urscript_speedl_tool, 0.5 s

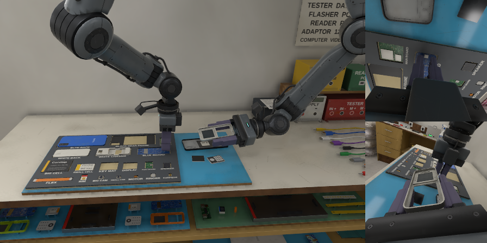R 105 407 818, -98 10 -18, -21 -46 86, 49. L -49 462 847, -5 100 0, 9 1 -100, 13. Base. Camera 499, 1 40 91, 100 -1 0

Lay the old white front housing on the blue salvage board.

speedl(in_tool([0.013, -0.011, -0.018, -0.16, 0.12, 0.67]), a=5) # right
rq_move(160) # right
speedl(in_tool([0.109, 0.043, -0.149, -0.02, 0.05, 0.00]), a=5) # left
rq_move(112) # left
set_base([0.000, 0.000, 0.000])
